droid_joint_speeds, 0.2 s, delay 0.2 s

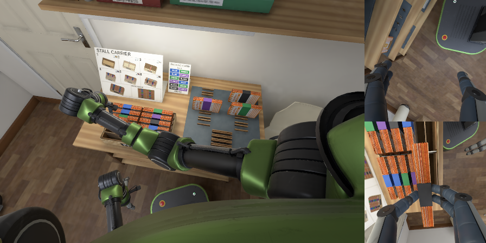R joints -50 41 67 -38 -93 -112, 541 221 243, 0 2 -100, -91 42 1, 20, tips 0 -19 145, 12 18 147, -12 18 146. L joints 6 -30 110 0 -110 0, 224 237 -14, 17 2 -99, -98 -10 -17, 126, tips 0 75 145, 12 -74 147, -12 -74 147. Torso joints 718. Base. Head -15 62. Camera 95 -14 904, 45 -12 -88, -26 -97 0

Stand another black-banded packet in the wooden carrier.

[0.01, -0.18, 0.05, 0.02, 0.21, 0.16, 0.96, 0.000, 0.000, 0.000, 0.000, 0.000, 0.000, 0.000, 0.000, 0.000, 0.01, 0.00, 0.00, 0.00, 0.00, -0.01, 0.00, 0.000, 0.000, 0.000, 0.000, 0.000, 0.000, 0.000, 0.000, 0.000, 0.000, 0.000, 0.000, 0.00, 0.00, 0.00]
